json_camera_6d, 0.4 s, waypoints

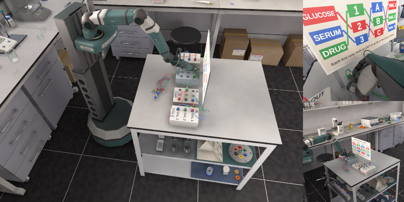R 337 -255 1622, 72 0 70, 54 64 -55, 1, tips 18 34 107, 18 57 109, 6 45 63. Base. Camera 1173, -5 -65 -76
{"arm": {"position": [0.337, -0.255, 1.622], "rotation": [0.446, -0.768, -0.459, 0.538, 0.640, -0.548], "gripper": 0.001, "thumb": [0.018, 0.034, 0.107], "index": [0.018, 0.057, 0.109], "middle": [0.006, 0.045, 0.063]}, "base": [0.000, 0.000, 0.000]}

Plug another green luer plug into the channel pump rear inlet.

{"arm": {"position": [0.333, -0.251, 1.630], "rotation": [0.446, -0.767, -0.461, 0.538, 0.642, -0.547], "gripper": 0.001, "thumb": [0.019, 0.052, 0.096], "index": [0.023, 0.039, 0.096], "middle": [0.006, 0.045, 0.063]}, "base": [0.000, 0.000, 0.000]}
